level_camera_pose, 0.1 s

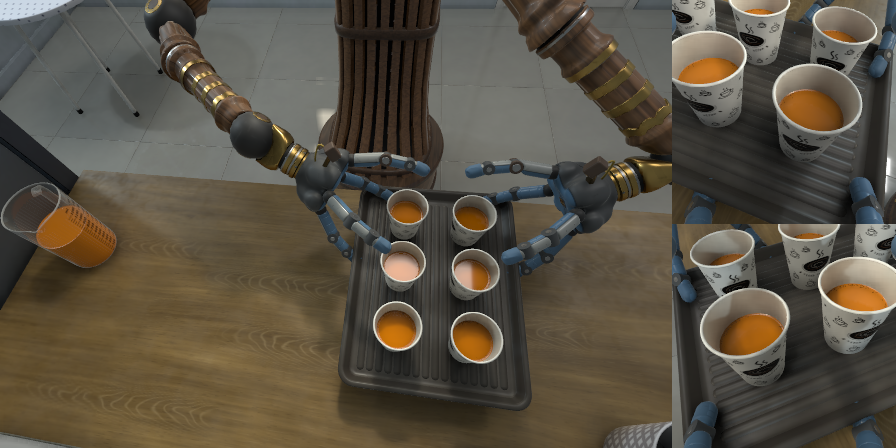R 45 587 338, 82 39 -41, -55 71 -43, 195, tips 0 -110 179, 109 0 179, 0 109 179, -110 0 179. L 242 586 311, -91 39 -15, -40 -71 57, 195, tips 0 110 179, 110 0 179, -1 -110 179, -109 0 179. Camera 717, -7 87 48, 100 8 0
R511647334582539459445571457195t500500500i500500500m500500500r500500500 L560647328409539485460429557195t500500500i500500500m500500500r500500500

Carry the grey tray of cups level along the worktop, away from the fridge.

R518649333584538460447571454184m505478506r498501499 L566649326408537486462428559184m506522506r496500498
